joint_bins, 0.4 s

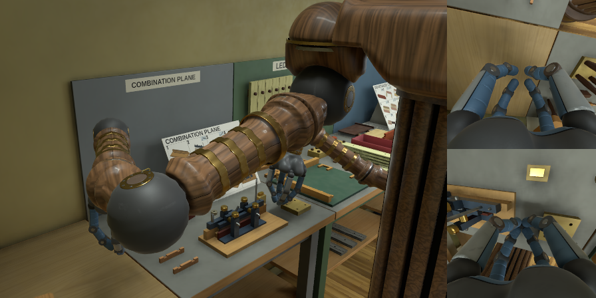R joints 62 21 -86 124 37 -111 167, 505 -75 64, 3 28 -96, -55 -80 -24, 10, tips 0 -14 180, 15 0 179, -1 16 179, -15 0 180. L joints 107 79 -99 125 76 -89 82, 399 572 170, 0 0 -100, -47 -88 0, 25, tips 0 22 179, 23 0 179, 0 -23 179, -22 0 179. Torso joints 395. Base. Camera -451 874 728, 76 -55 -33, -58 -81 1

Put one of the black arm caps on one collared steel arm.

169 135 63 152 98 157 102 0 128 128 128 127 128 127 128 129 129 127 129 128 128 128 128 128 128 128 128 33 128 128 128 128 128 128 128 128 128 128 128 128 128 128 128 128
